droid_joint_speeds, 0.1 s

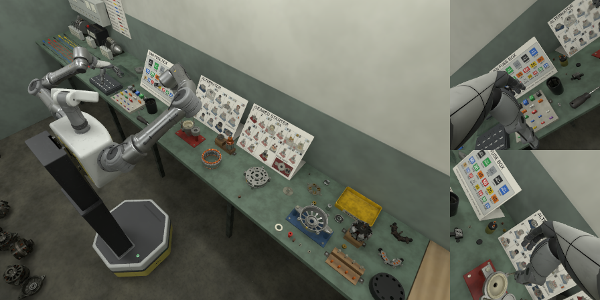R joints 117 47 -97 93 -91 57 -132, 629 -3 281, 5 -12 -99, 91 42 -1, 56, tips 13 15 134, 26 87 135, 7 87 135, -11 44 71. L joints -9 86 43 138 87 -89 43, 432 457 305, 0 0 -100, -100 0 0, 104, tips 9 10 133, 25 -112 135, 6 -113 135, -11 -113 131. Torso joints 702. Base. Camera -130 -1033 1254, 49 43 -76, 67 -74 2

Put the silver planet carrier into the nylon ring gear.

[0.01, -0.03, 0.00, -0.02, 0.00, 0.01, 0.01, 0.46, 0.000, 0.000, 0.000, 0.000, 0.000, 0.000, 0.000, 0.000, 0.000, 0.000, 0.000, 0.000, -0.01, -0.03, 0.01, -0.02, -0.01, -0.01, -0.04, 0.00, 0.000, 0.000, 0.000, 0.000, 0.000, 0.000, 0.000, 0.000, 0.000, 0.000, 0.000, 0.000, 0.000, 0.079, -0.270, -0.01]
